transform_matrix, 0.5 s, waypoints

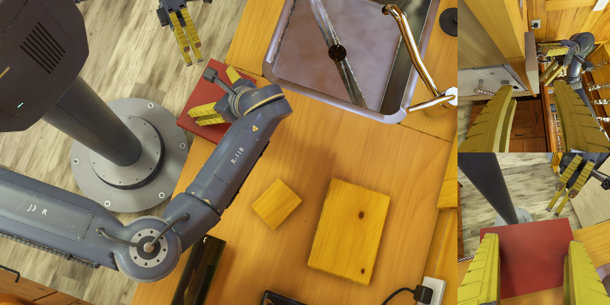R 339 219 37, -59 5 -81, 8 100 0, 110. L 229 283 13, 84 -54 0, 0 0 100, 71. Camera 545 -32 1002, -9 16 -98, 81 58 2
right matrix: -0.805 0.085 -0.587 0.339 0.068 0.996 0.051 0.219 0.589 0.001 -0.808 0.037; gripper: 0.110
left matrix: 0.538 -0.003 0.843 0.229 0.843 -0.001 -0.538 0.283 0.003 1.000 0.002 0.013; gripper: 0.071

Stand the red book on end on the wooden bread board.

right matrix: -0.804 -0.101 -0.587 0.339 -0.085 0.995 -0.055 0.206 0.589 0.006 -0.808 0.026
left matrix: 0.538 -0.003 0.843 0.230 0.843 0.000 -0.538 0.283 0.002 1.000 0.003 0.013; gripper: 0.070
